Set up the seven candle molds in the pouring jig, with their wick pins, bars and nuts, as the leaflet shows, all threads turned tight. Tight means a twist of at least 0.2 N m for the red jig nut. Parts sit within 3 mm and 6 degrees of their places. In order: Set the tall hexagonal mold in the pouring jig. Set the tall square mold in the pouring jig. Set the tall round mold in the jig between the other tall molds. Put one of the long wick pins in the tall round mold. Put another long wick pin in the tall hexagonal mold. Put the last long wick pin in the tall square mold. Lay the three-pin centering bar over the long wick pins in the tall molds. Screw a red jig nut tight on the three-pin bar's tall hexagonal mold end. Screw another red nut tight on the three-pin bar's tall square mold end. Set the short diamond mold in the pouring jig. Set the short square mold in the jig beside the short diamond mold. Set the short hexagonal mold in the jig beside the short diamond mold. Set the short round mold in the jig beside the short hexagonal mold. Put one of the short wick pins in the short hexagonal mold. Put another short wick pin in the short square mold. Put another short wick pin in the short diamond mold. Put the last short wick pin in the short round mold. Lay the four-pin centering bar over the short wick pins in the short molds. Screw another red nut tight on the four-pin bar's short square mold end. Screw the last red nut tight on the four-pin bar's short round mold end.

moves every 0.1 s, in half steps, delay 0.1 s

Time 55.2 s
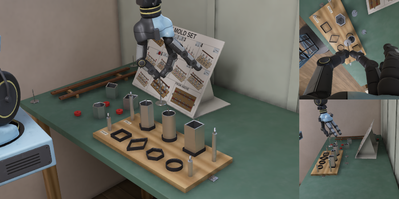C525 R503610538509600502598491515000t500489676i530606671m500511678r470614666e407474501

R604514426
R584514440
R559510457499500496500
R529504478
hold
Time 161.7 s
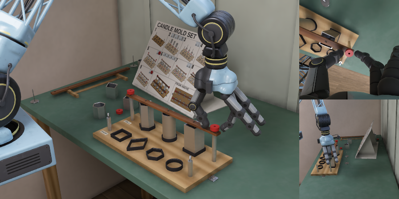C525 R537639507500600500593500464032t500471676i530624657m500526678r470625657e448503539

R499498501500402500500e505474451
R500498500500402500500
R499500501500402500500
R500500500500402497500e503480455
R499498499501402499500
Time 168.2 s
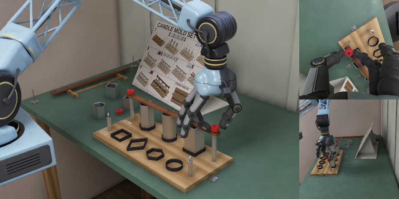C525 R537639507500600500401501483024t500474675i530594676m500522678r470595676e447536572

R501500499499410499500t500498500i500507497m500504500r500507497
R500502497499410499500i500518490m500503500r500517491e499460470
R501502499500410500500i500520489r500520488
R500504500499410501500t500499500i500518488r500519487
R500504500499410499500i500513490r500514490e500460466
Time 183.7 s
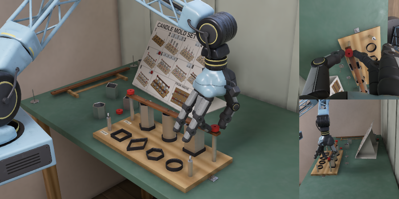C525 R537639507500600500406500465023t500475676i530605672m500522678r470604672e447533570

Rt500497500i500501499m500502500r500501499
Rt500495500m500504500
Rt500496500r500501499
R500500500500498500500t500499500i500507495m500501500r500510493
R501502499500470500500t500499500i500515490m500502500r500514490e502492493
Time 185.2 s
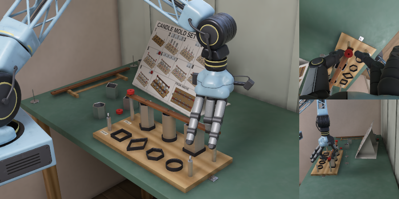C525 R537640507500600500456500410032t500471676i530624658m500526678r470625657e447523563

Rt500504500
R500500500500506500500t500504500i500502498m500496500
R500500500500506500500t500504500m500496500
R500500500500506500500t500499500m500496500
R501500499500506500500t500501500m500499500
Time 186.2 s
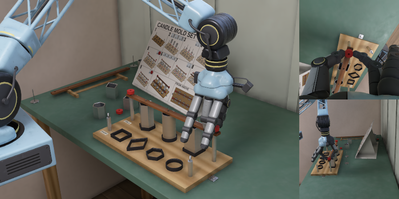C525 R537640507500600500437500422020t500477675i530616664m500520677r470618663e448526565

R500498500500562500500i500492505r500492506
R499500501500562500500i500492505m500470486r500492505e500530523
R496500504503554500500t500520492i500494504r500492505
R496500504503532500500i500493504r500493504
R497500503r500493504
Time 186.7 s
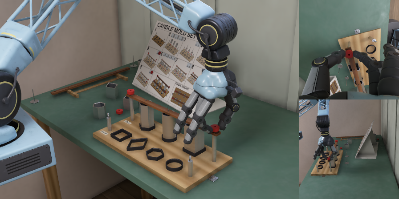C525 R537640507500600500407500463019t500478675i530605671m500520677r470606671e448533570

hold
Ri500497501r500495502
Rt500513495m500480492r500498501
R497496503t500503499i500501500m500495499r500502499
R497494503t500499500i500502499m500501500
R499492501500500500500
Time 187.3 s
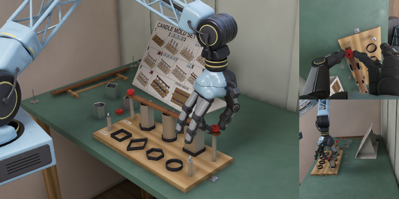C525 R537640507500600500406500465020t500477675i530599674m500520678r470600674e448533570

R499492501t500500499
R500494500m500501500
R500498500t500497500m500503500
Rt500496500m500504500
Ri500505498r500505497
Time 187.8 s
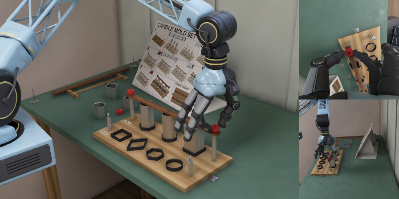C525 R537639507500600500406500465024t500475675i530600674m500522678r470601673e447532570

R500500500500494500500t500499500i500514492r500514491e500504503
R500500500500464500500t500499500i500516490m500502500r500516489e500490492
R500500500500430500500r500515489
R500502497500412500500i500506495r500511492e500460469
R500504497499410499500i500505496r500507494
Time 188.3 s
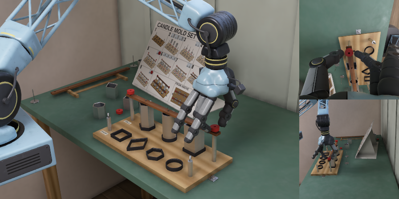C525 R537639507500600500418500442031t500472675i530616665m500526678r470617663e447530568

R500506500499410499500i500505496
R500504500500410500500r500502498e502460465
R501502499500428500500i500505496
R501502501500462500500i500504496
R499500501
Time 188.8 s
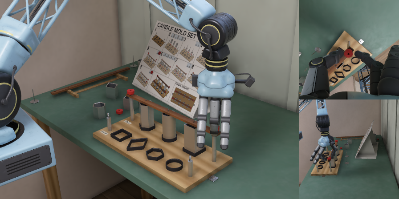C525 R538640507500600500483500401032t500472675i530621660m500527678r470624657e448520559

Ri500504496
Ri500503497
Rt500502500i500504496m500498500
R500500500500504500500t500504500m500496500
R500500500500506500500m500496500
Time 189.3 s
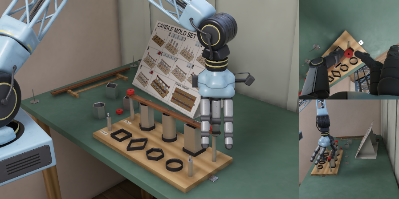C525 R537640507500600500488500401030t500472675i530620661m500526678r470624657e448519558

R500500500500506500500t500504500m500496500
R499500499500504500500t500498500m500496500
R499500499500504500500m500496500
R500500500500506500500t500501500m500499500
R500500500500506500500t500509498i500503497m500490496r500497503
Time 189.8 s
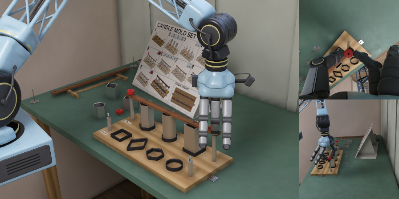C525 R537640507500600500483500401025t500472676i530620661m500521678r470624657e448519559

R500500500500516500500t500516495i500499500m500479491r500493506
R500500500500536500500t500521492i500496503m500470486r500493506e498520521
R500500500500542500500i500495504r500492506
R500498500500526500500t500520492i500496503r500492506
Ri500497502m500471487r500492506
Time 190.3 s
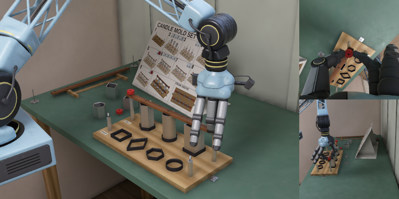C525 R537640507500600500460500408019t500477675i530612668m500519677r470616664e448523562

Rr500492505
Ri500499501r500492505
Rr500492505
Rr500492505
Rr500493504
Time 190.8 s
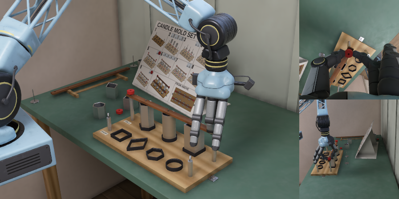C525 R537640507500600500460500409019t500477675i530608671m500519677r470604672e448523562

hold
hold
R500496497500526500500
R499496499500546500500
R500498500500536500500
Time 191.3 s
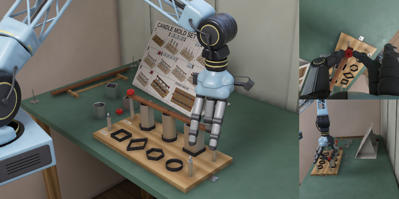C525 R537640507500600500449500414019t500476675i530608670m500518677r470598675e448524563

hold
hold
hold
R499498499501526499500e498516513
R499498499501548499500
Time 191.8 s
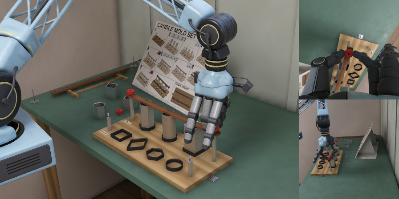C525 R537640507500600500440500420019t500477675i530608670m500519677r470598675e448525564

R500498500500538500500
hold
hold
hold
R499496499t500515495m500478491r500499500
R499494499t500505498m500492497
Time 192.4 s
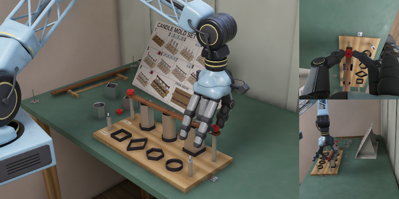C525 R537640507500600500425500433020t500476675i530608670m500519677r470598675e447529567

R499490499t500499500m500501500r500501500
R500490500r500501500
R500492500
Rt500500499m500500499
Rt500497500m500502500
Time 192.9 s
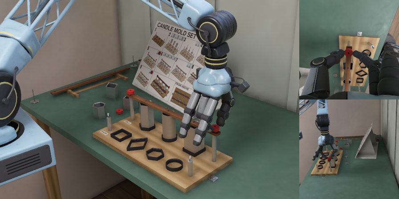C525 R537638507500600500425500434024t500474676i530608670m500521678r470599675e447528567

Rt500495500m500504500
Rt500497500
Ri500507495m500504500r500512493
Ri500512491r500515491
R500502500i500512491m500502500r500515490
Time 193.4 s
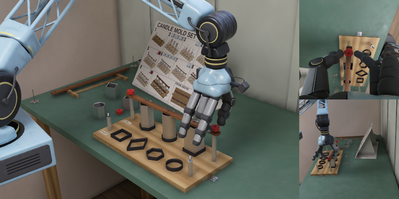C525 R537639507500600500425500434032t500471675i530612668m500526678r470604672e447528567

Ri500509492r500512491
Rr500511491
Ri500505496r500509493
Rr500506495
R496490507500498500500t500496500m500505500
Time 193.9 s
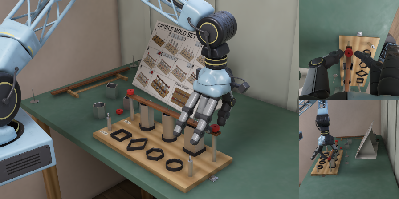C525 R537639507500600500425500434033t500471675i530620662m500527678r470623658e447528567

R488472520500492500500t500492500i500505496m500508500
R471464545500480500500t500491500m500508500e446472511
R451472579500464500500i500502498e418468519
R436482604500452500500e401466521
R431486612499448501500e397466517
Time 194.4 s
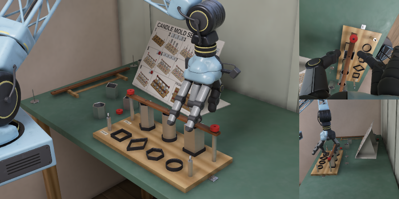C525 R530633519500600500438501421050t500462675i530625657m500535678r470624657e436523569

R429490611499448501500e399470511
R431496612499448501500e404474507
R429500614500448500500e409476502
R431502612500448500500e417480500
R429508611499448501500e424486499
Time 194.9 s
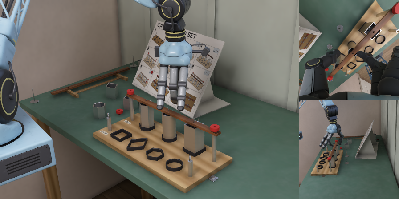C525 R512631549501600499482499402051t500461675i530625657m500536678r470624657e410515572

R431514612499448501500e431490498
R431518612500448500500e436494498
R431518612501448501500e442496498
R432518611501448501500e449498499
R432518611500448500500e452500499
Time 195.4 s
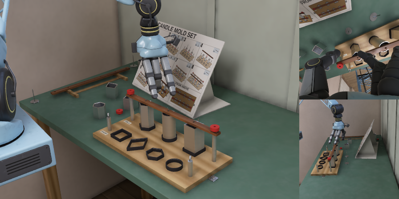C525 R493635578501600498530498405051t500461675i530625657m500536678r470624657e391513572

R431520609500448500500e456504501
R431526609500450500500e463510505
R434530610503450500500e467514510
R432532608503450500500
R431532607500450500500
